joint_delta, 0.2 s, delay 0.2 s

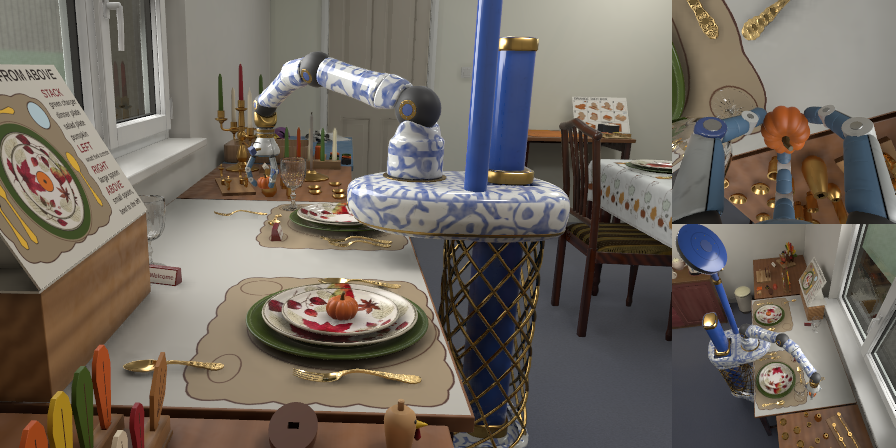R joints 36 69 -26 52 27 64 -7, 487 -457 83, 0 0 -100, 62 -78 0, 50, tips 0 -31 147, 29 17 146, -30 17 146. Torso joints 560. Base. Camera 268 1506 457, -1 -97 -25, -100 0 2

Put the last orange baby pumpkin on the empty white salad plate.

R500492499499497511502485t500509497i488493496m512493496 B500500500
